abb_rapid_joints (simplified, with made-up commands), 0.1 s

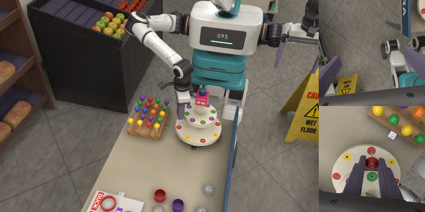R joints 115 24 -116 89 -63 79 125, 474 -120 118, -7 -1 -100, -93 -36 7, 25. L joints 146 58 -105 103 -52 115 -130, 340 300 353, 0 0 -100, 0 -100 0, 128. Torso joints 314. Base. Camera 1386 25 1027, -71 -19 -68, -25 97 0
T_ROB_R: MoveAbsJ [114.8,24.3,-115.8,89.0,-63.4,79.5,124.8], v10, fine, tool0;
T_ROB_R: g_MoveTo 24.6;
T_ROB_L: MoveAbsJ [146.1,57.7,-104.8,102.7,-52.4,115.1,-130.2], v10, fine, tool0;
T_ROB_L: g_MoveTo 128.0;
Set_torso [314.3];
Set_base [0.0,0.0,0.0];

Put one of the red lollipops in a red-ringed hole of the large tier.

T_ROB_R: MoveAbsJ [113.4,24.7,-116.5,89.5,-64.5,77.7,125.0], v100, fine, tool0;
T_ROB_R: g_MoveTo 20.6;
Set_base [0.0,0.1,0.0];
